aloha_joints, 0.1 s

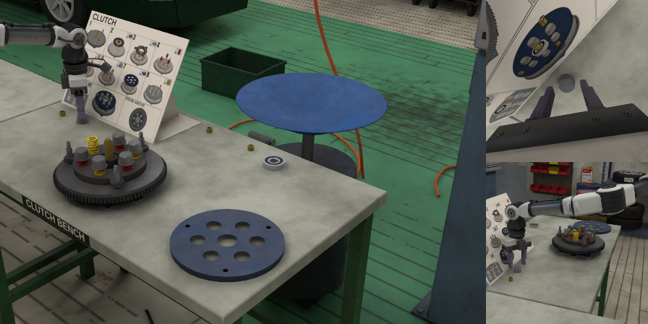R joints -79 82 101 68 -87 -77 28, 684 429 36, 0 -1 -100, -33 -94 1, 50. Torso joints 659. Base. Camera 63 -1258 820, 51 71 -48, 82 -57 1
[-1.371, 1.433, 1.764, 1.194, -1.520, -1.347, 0.497, 0.45, 0.659, 0.000, 0.000, 0.000]

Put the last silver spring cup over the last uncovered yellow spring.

[-1.363, 1.408, 1.772, 1.176, -1.503, -1.330, 0.503, 0.45, 0.659, 0.000, 0.000, 0.000]
